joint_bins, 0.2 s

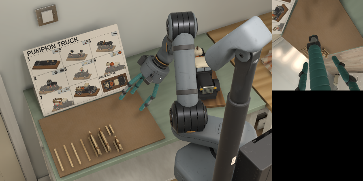R joints -38 67 38 116 36 55 -75, 527 98 154, 16 56 -82, -13 -81 -57, 93. Torso joints 829. Base. Camera -516 731 1519, 58 -36 -73, -55 -83 -2

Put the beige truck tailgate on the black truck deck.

111 136 137 139 152 124 109 186 128 128 128 128
